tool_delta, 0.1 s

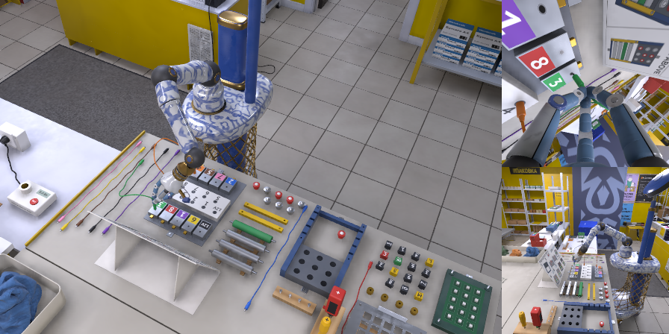R -303 1448 1187, -60 78 -15, -76 -62 -20, 0, tips 0 -4 148, 6 5 149, -7 4 149. Base. Camera 2382, 3 72 69, 100 -4 0

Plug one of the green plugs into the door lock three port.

R499500500500500500510t500515491i483488487m518489488 B500500500
